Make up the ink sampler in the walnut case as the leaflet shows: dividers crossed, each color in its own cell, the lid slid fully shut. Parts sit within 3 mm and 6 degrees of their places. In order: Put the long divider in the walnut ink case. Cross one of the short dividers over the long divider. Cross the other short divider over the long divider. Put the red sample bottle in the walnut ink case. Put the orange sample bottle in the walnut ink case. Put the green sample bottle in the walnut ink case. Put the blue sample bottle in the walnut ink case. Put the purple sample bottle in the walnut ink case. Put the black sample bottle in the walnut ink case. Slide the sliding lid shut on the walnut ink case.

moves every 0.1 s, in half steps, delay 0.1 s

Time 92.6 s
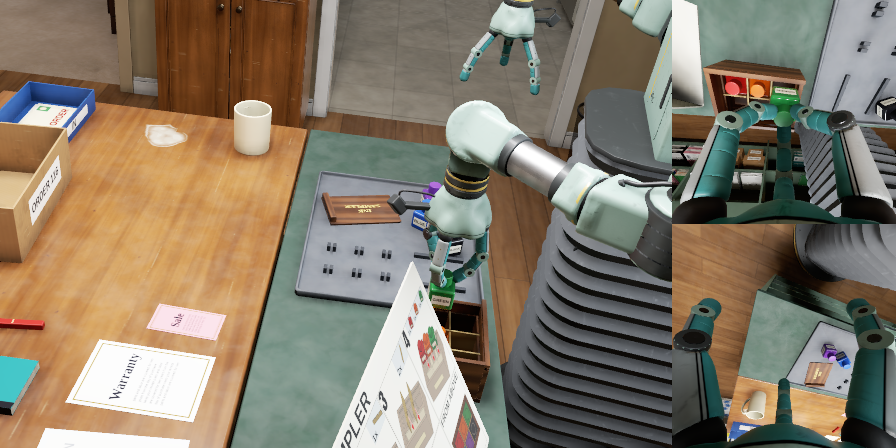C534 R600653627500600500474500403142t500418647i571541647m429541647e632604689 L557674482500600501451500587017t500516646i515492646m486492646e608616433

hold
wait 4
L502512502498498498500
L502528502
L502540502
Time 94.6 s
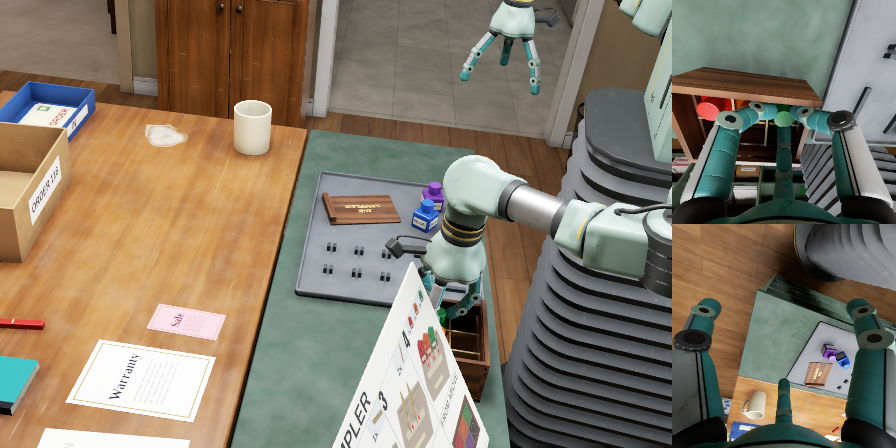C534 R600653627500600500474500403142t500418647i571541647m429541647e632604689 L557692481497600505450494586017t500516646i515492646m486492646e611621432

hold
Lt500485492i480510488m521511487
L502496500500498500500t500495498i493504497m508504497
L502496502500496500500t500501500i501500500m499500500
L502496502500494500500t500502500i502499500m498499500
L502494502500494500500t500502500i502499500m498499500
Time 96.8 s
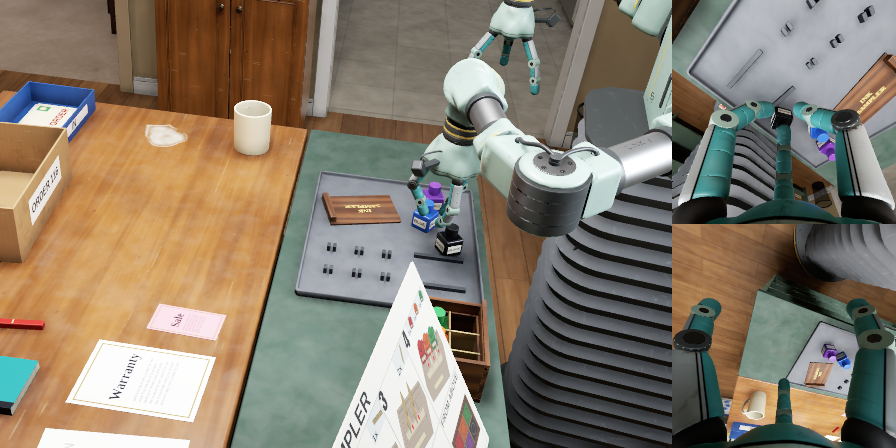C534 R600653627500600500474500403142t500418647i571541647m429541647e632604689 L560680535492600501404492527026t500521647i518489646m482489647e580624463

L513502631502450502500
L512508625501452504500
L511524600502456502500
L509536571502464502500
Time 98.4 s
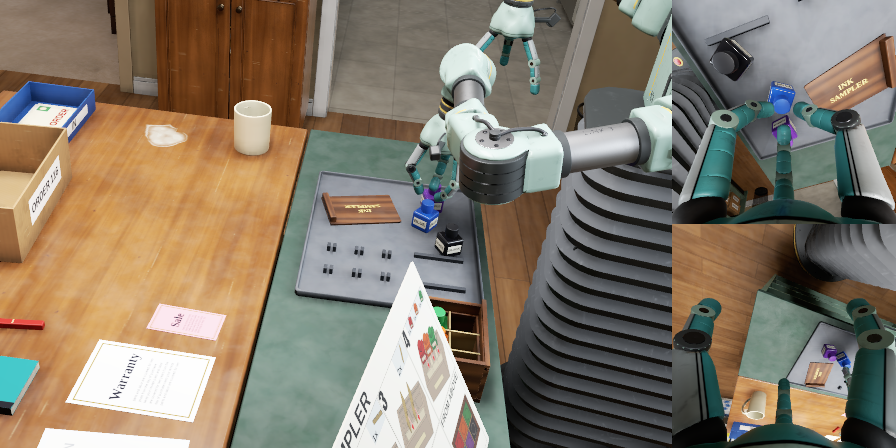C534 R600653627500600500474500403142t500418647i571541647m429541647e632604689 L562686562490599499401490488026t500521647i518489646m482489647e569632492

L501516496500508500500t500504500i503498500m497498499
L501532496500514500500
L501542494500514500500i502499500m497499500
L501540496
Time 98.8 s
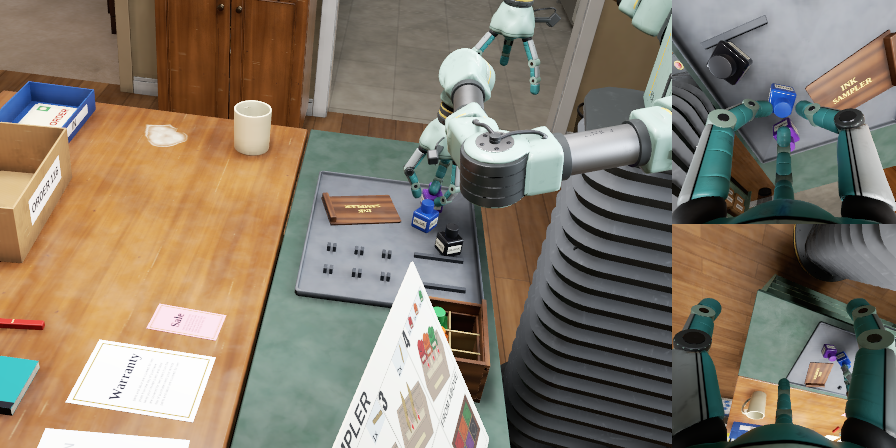C534 R600653627500600500474500403142t500418647i571541647m429541647e632604689 L562689561490599499401490492032t500524647i521488646m480488646e569633492

L501526496
L500514498
hold
hold
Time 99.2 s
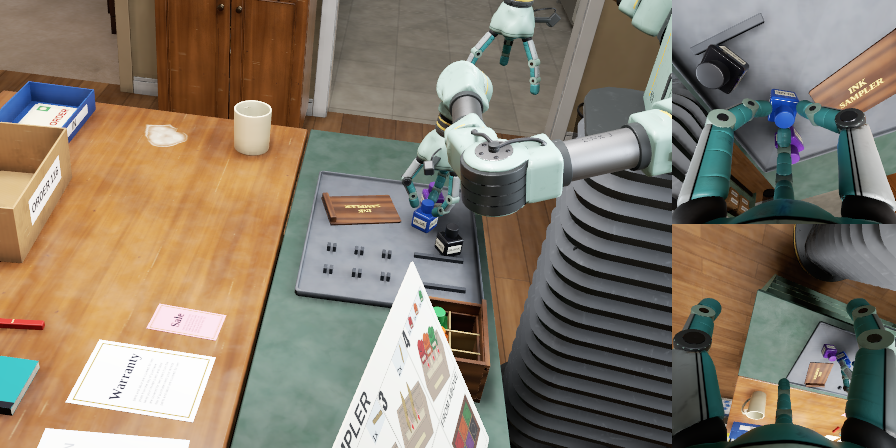C534 R600653627500600500474500403142t500418647i571541647m429541647e632604689 L562693561490599499401490494033t500525647i521488646m479488647e570636491

hold
L502498498500498500500t500496500i497502500m504502500
L502498498500496500500t500495500i496502500m505502500
L502498500500494500500t500495500i496502500m505502500
L502498500500494500500t500495500i496502500m505503500
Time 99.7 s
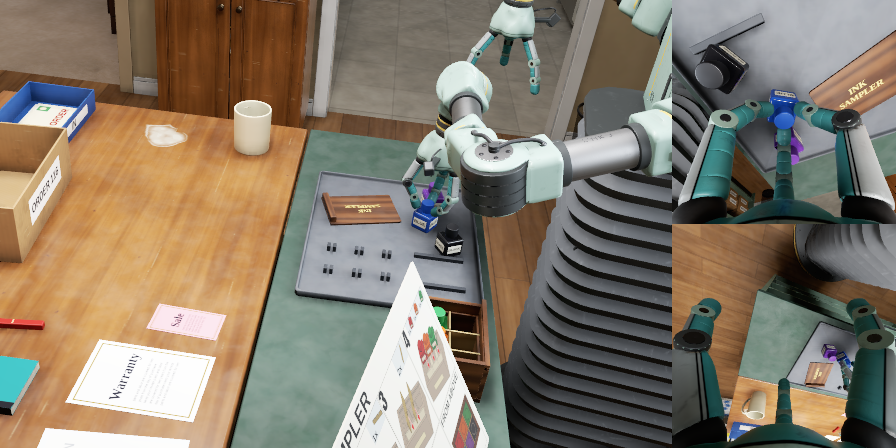C534 R600653627500600500474500403142t500418647i571541647m429541647e632604689 L562693561490599499401490493026t500521647i518489647m482490647e570636491

L502498500500494500500t500495500i496503500m505503500
L502498498500492500500t500497500i496503500m501500500
L502498498500492500500t500496498i495503498m506504497
L502494498500492500500t500488494i485508491m516510490
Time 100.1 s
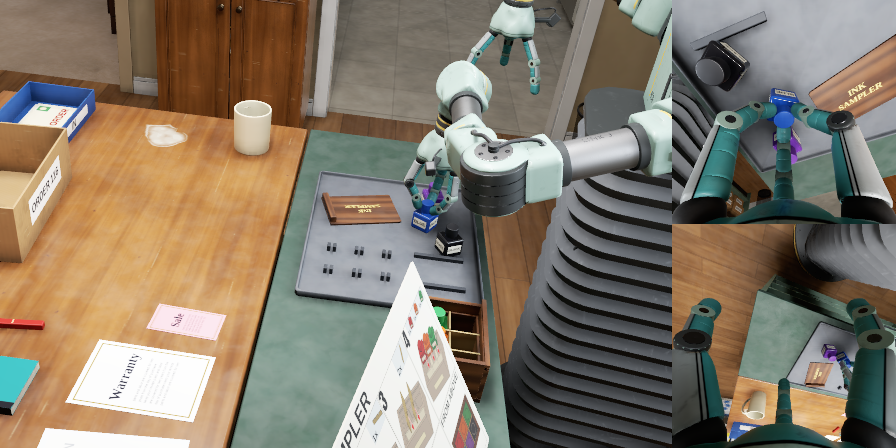C534 R600653627500600500474500403142t500418647i571541647m429541647e632604689 L562693561490599499401490490021t500518647i516491647m484490648e570637492

L502472498t500484492i481511488m520513487
L502448498500496500500i482510489
L502428500500490500500m519511489
L503418496500480500500
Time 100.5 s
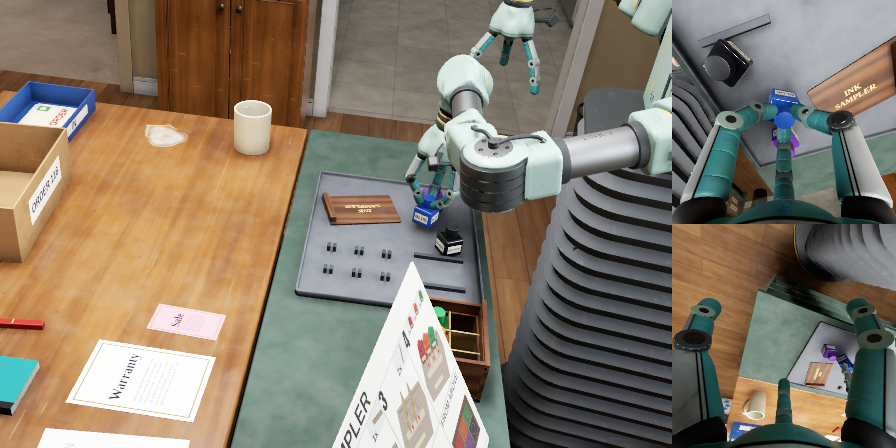C534 R600653627500600500474500403142t500418647i571541647m429541647e632604689 L562689561490599498401490487018t500517646i515492646m485491646e570635492

L503410486500464500500t500484491i480511487m522513486
L503408466500452500500t500482490i478513485m524514484
L504422429500438500500t500480489i476514483m526516482
L504442395500428500500
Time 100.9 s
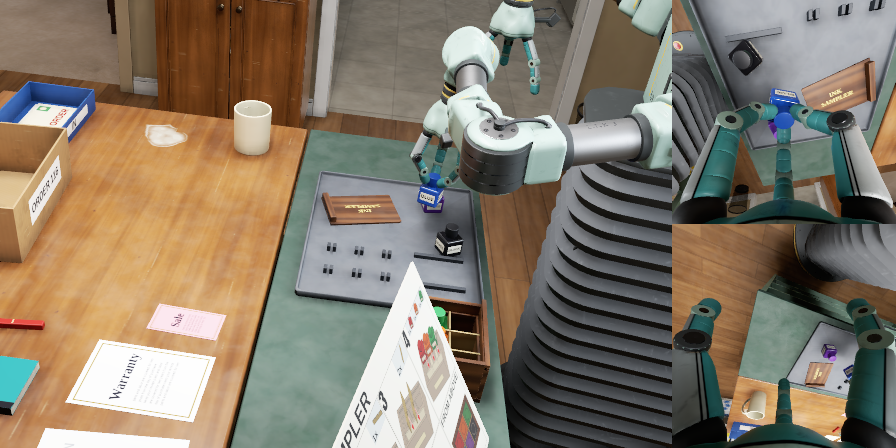C534 R600653627500600500474500403142t500418647i571541647m429541647e632604689 L562676558490599497406490468017t500516646i514491646m485491646e568627491

L506466367500422500500e535480385
L505482352500418500500i476514483
L506492344500416500500
L506496344500416500500
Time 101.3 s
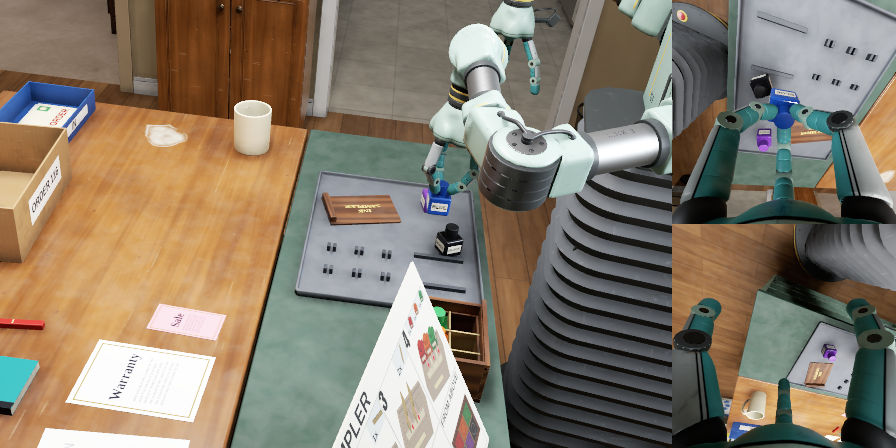C534 R600653627500600500474500403142t500418647i571541647m429541647e632604689 L562671539492599493426490433017t500516646i514492646m485491646e573623476

L506496342498416500500
L506496344498418500500
L506498344498418500500
L506496344498418500500
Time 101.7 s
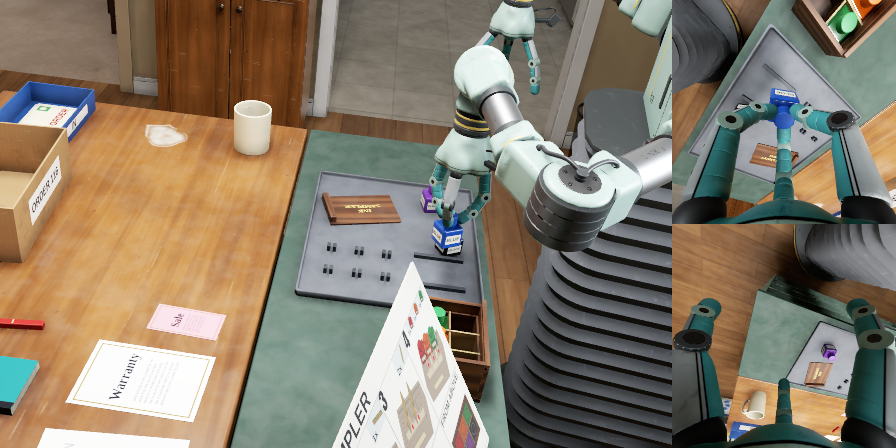C534 R600653627500600500474500403142t500418647i571541647m429541647e632604689 L563671514496600491463490408017t500516646i514492646m485491646e584624456

L506498342498416500500
L506496342500416500500
L506496344500416500500
L506496346498418500500
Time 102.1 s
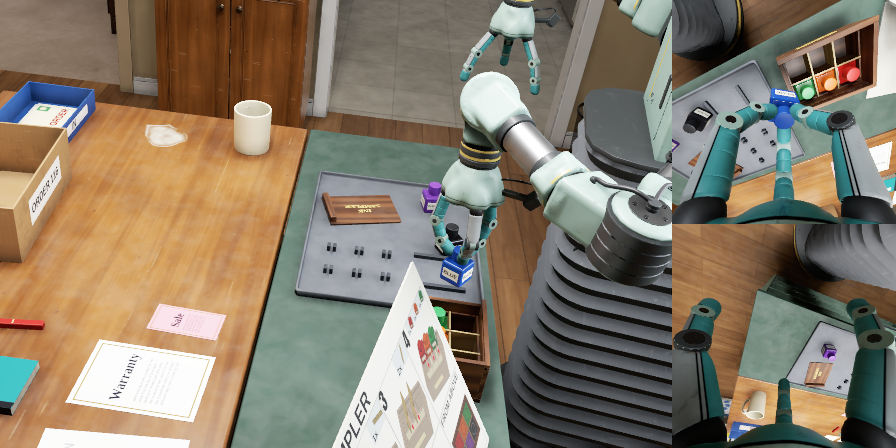C534 R600653627500600500474500403142t500418647i571541647m429541647e632604689 L564671490501600490507490401017t500516646i514492646m485491646e600623440

L506498354498422500500
L505502369498430502500
L505512393498440502500
L504520419498452502500
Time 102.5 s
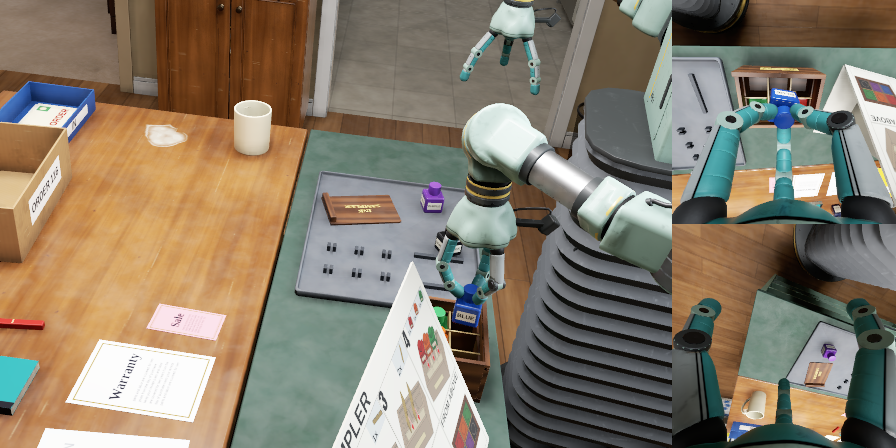C534 R600653627500600500474500403142t500418647i571541647m429541647e632604689 L564671468505599491546490412017t500516646i514492646m485491646e615620430

L503518452498468500500
hold
L504502493
hold
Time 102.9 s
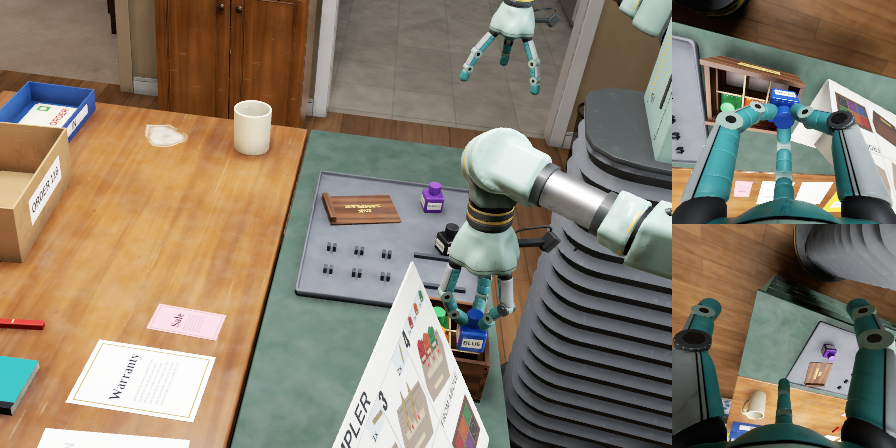C534 R600653627500600500474500403142t500418647i571541647m429541647e632604689 L564674460507599492560489421017t500516646i514492646m485491646e620619427

L502496500500500502500
hold
hold
hold
hold
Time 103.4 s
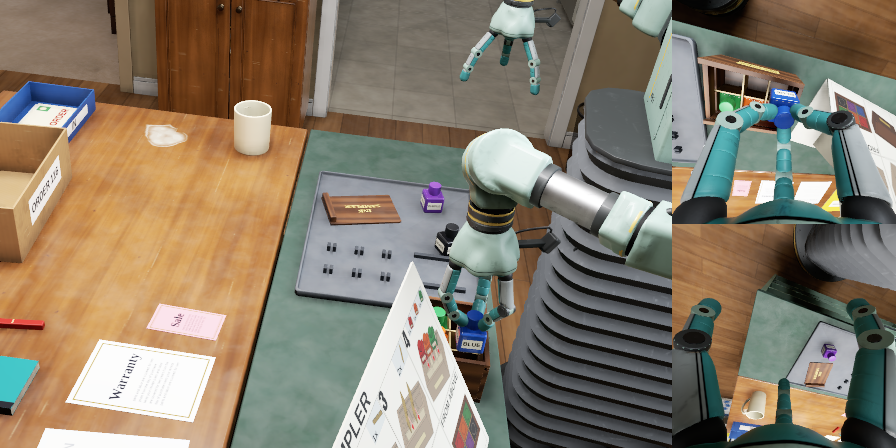C534 R600653627500600500474500403142t500418647i571541647m429541647e632604689 L564674459506599492561490421017t500516646i514492646m485491646e621619427

hold
L504496503
hold
L503496505
hold
L504496503
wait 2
L504514499504506503500
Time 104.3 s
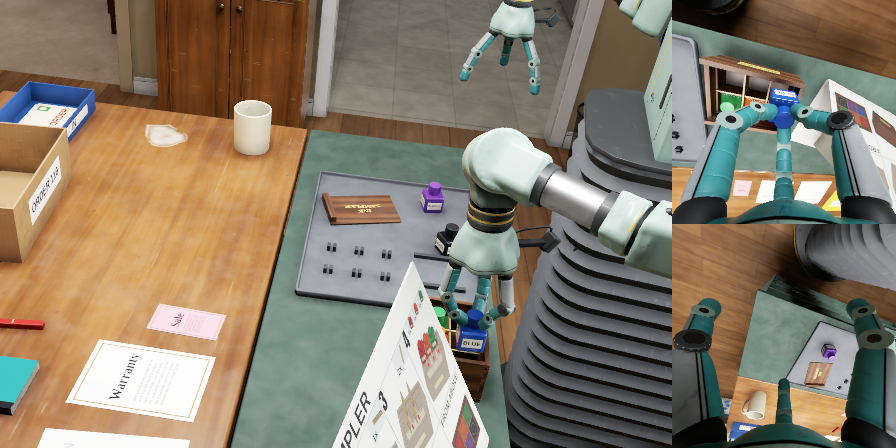C534 R600653627500600500474500403142t500418647i571541647m429541647e632604689 L564674460506599492561490421017t500516646i514492646m485491646e621619427

L507530497505512505500
L507542497505512507500
L504544499
L502542500
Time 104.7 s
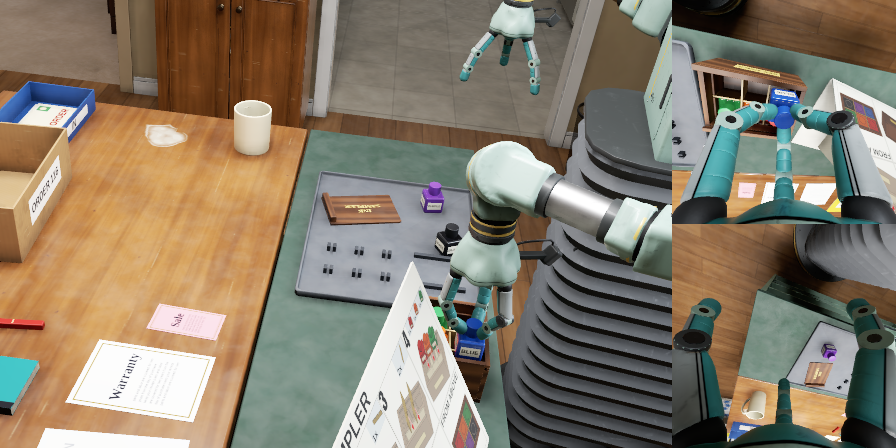C534 R600653627500600500474500403142t500418647i571541647m429541647e632604689 L565679459503600493557493418017t500516646i514492646m485491646e623618426

L502542502500502500500
L502542502496502497500
L501540504493500495500
L501538504491500494500
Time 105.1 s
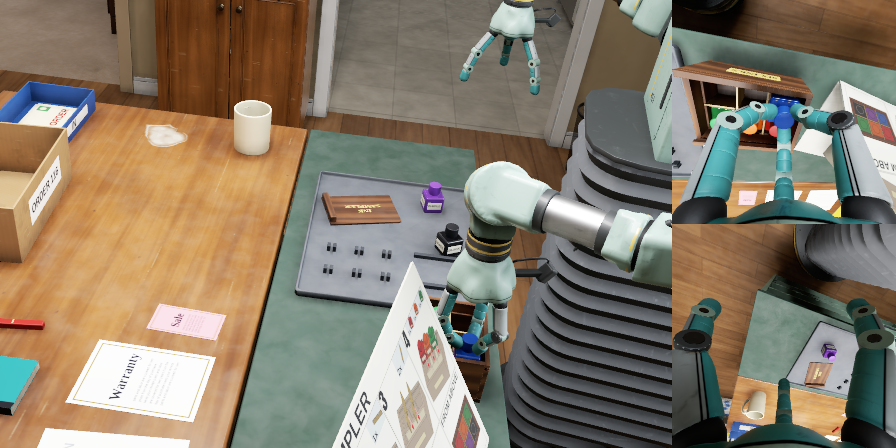C534 R600653627500600500474500403142t500418647i571541647m429541647e632604689 L565686459504600493556492417017t500516646i514492646m485491646e623619426

L499534506489500494500
L501524504
L501512504
hold
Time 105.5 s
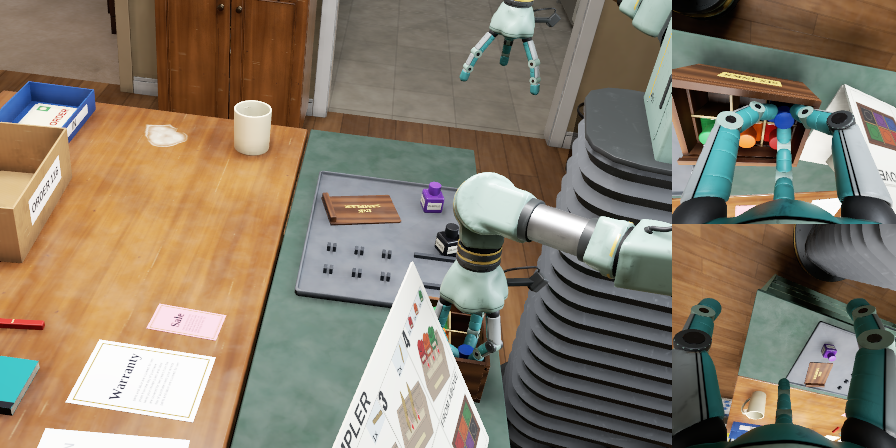C534 R600653627500600500474500403142t500418647i571541647m429541647e632604689 L564691460507599488556487418017t500516646i514492646m485492646e619622428

hold
hold
hold
hold
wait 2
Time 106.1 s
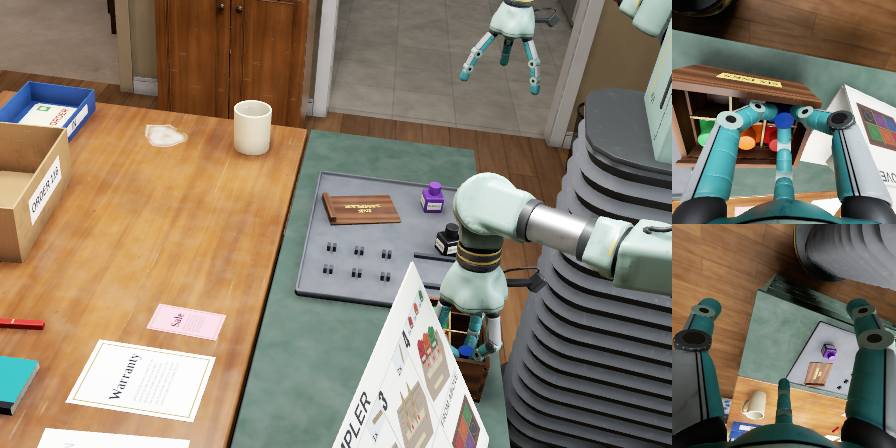C534 R600653627500600500474500403142t500418647i571541647m429541647e632604689 L564692460506599488556486418017t500516646i514492646m485492646e619623428

L502498500500502498500t500483491i479511487m522513486
L502498500500504498500t500493496i491505495m510506495
L502498500500506498500t500501500i501500500m499500500
L502494502500506498500t500501500i502499500m498499500
L502474502t500502500i502499500m498498500
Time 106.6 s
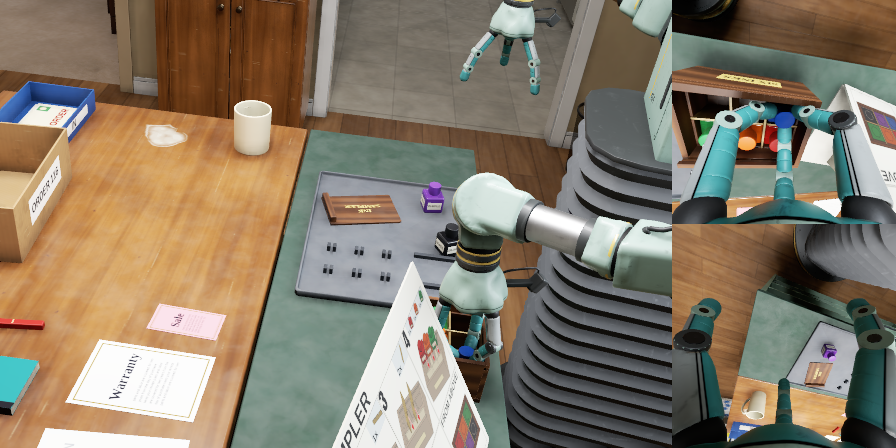C534 R600653627500600500474500403142t500418647i571541647m429541647e632604689 L565692460507599488554486417020t500519646i516491646m484492646e619623428

L502452502500504500500m498498500
L502438513500510500500
L505438527500520500500i501499500m499499500
L506452552498534498500t500501500
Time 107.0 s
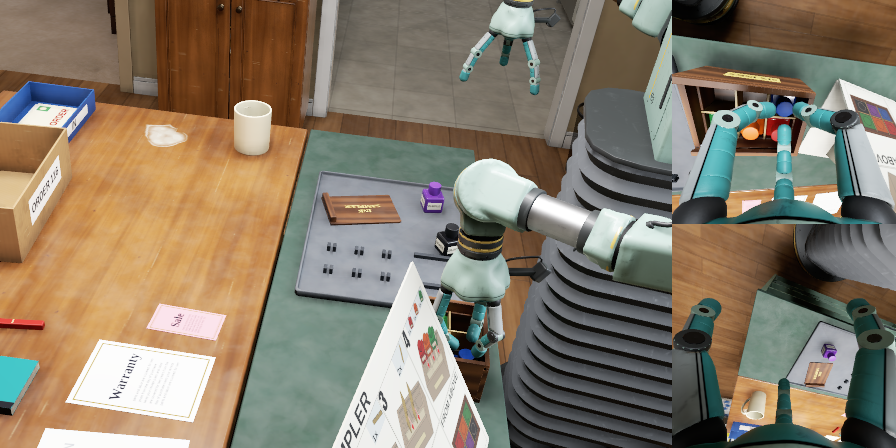C534 R600653627500600500474500403142t500418647i571541647m429541647e632604689 L564686461507599488551486415024t500520646i517490646m482490646e619622428

L503466576498548498500
L505480601499562496500
L505488619499572496500i501500500
L507492640499584494500
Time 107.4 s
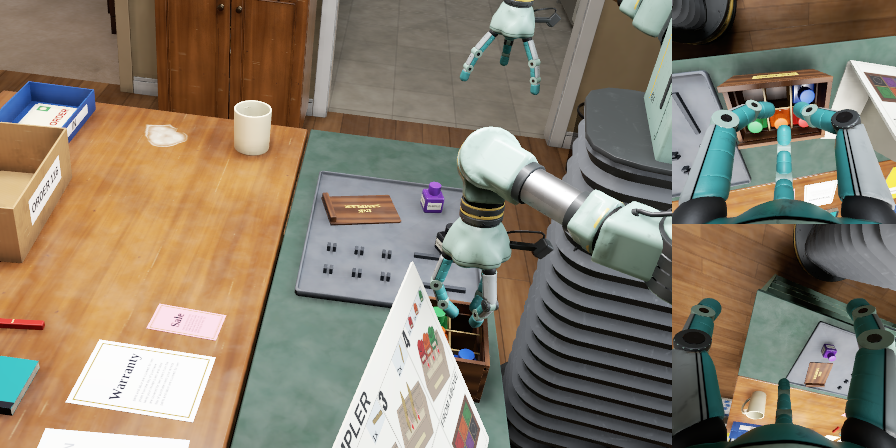C534 R600653627500600500474500403142t500418647i571541647m429541647e632604689 L565681472505599486527485405026t500521646i518490646m482490646e614623431

L507494652499592494500e400520572
L509494661501598494500e393512587
L508494665501602494500
L508494667502602492500
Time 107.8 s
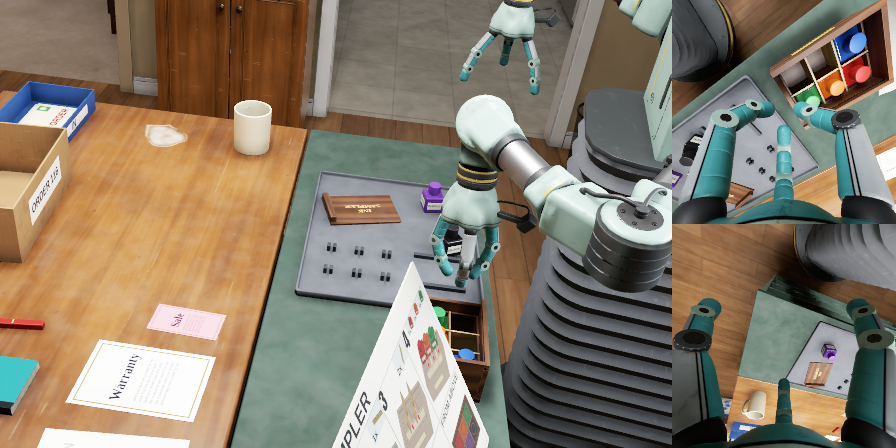C534 R600653627500600500474500403142t500418647i571541647m429541647e632604689 L565680495500599484479485403026t500521646i519490646m482490646e599626440

L508494667504602493500
L508494667504602491500
L508494665506602491500
L508494665506602491500
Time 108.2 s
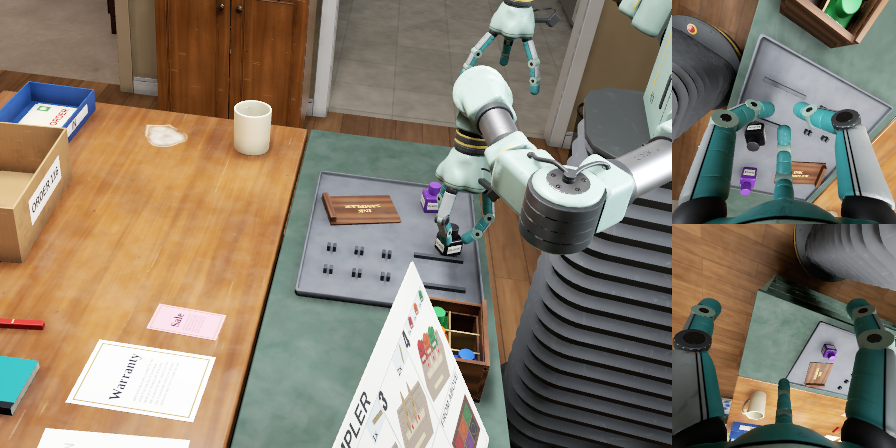C534 R600653627500600500474500403142t500418647i571541647m429541647e632604689 L566680521496599486431488429026t500521646i519490646m482490646e583627458

L508494665506602491500
L509494663508602491500
L507496660508600491500
L508496655508596491500
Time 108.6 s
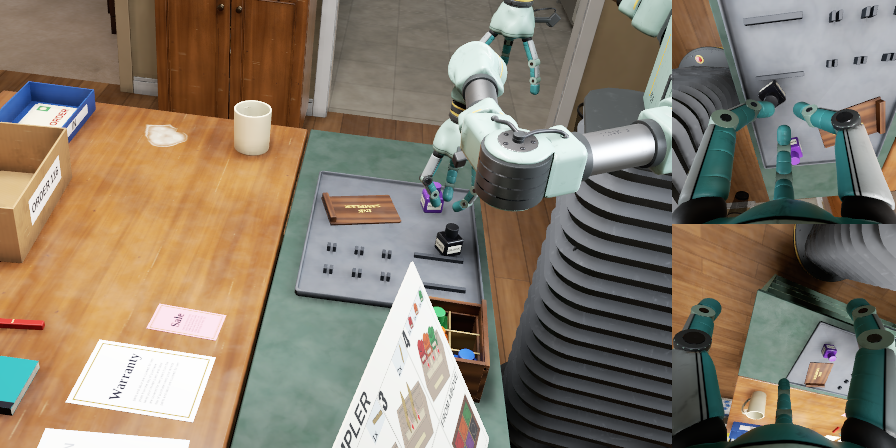C534 R600653627500600500474500403142t500418647i571541647m429541647e632604689 L566679546495600491403493475026t500521646i519490646m482490647e572625479

L506498646508590491500
L507504632508582491500
L505512611508572491500
L504526582507560493500
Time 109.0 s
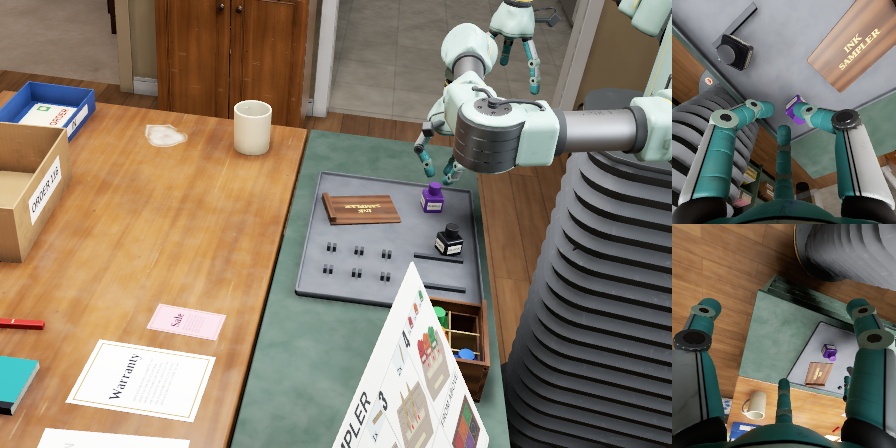C534 R600653627500600500474500403142t500418647i571541647m429541647e632604689 L567680569498600496403499523026t500521646i519490646m482490647e567624499

L504534554507548495500
L505530527505532497500
L502518513
hold
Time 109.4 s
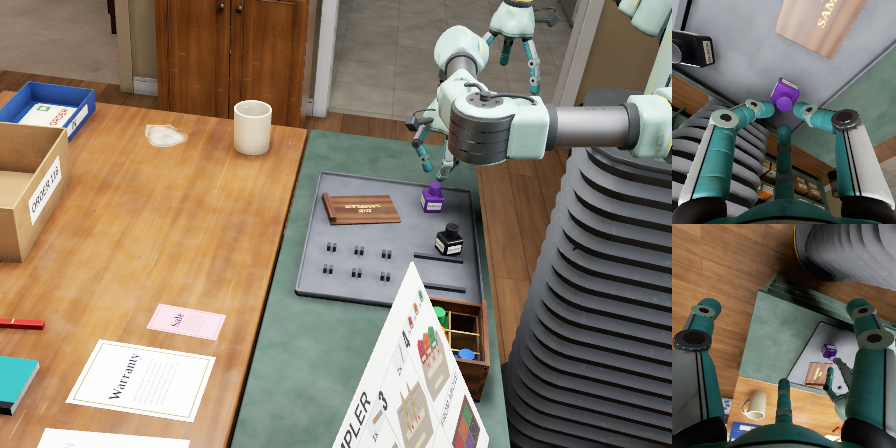C534 R600653627500600500474500403142t500418647i571541647m429541647e632604689 L567684578500600499411500546026t500521646i519490646m482490647e566626508

hold
hold
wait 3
L501498494
hold
